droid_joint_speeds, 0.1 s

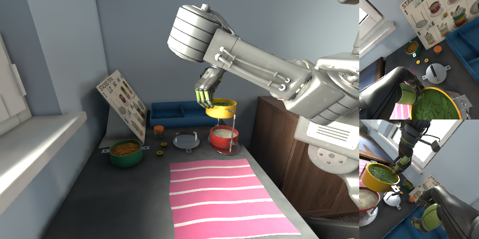R joints 77 27 -63 84 110 -56 -37, 518 39 203, 4 42 -91, 10 90 42, 34, tips 15 22 125, 21 72 125, 4 72 125, -12 72 122, -28 74 109. L joints 123 44 -107 120 99 -101 138, 390 196 191, -10 -23 -97, -37 -89 25, 0, tips 15 -42 124, 21 -55 125, 4 -54 125, -12 -47 120, -28 -51 109. Torso joints 284. Base. Camera -31 707 420, 69 -59 -41, -65 -76 -1

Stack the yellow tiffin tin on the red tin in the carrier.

[0.00, 0.00, 0.00, 0.00, 0.00, 0.00, 0.00, 0.64, 0.000, 0.000, 0.000, 0.000, 0.000, 0.000, 0.000, 0.000, 0.000, 0.000, 0.000, 0.000, 0.000, 0.000, 0.000, -0.04, 0.00, 0.05, 0.24, -0.06, 0.16, 0.21, 1.00, 0.000, 0.000, 0.000, 0.000, 0.000, 0.000, 0.000, 0.000, 0.000, 0.000, 0.000, 0.000, 0.000, 0.000, 0.000, 0.000, 0.000, 0.000, 0.00]
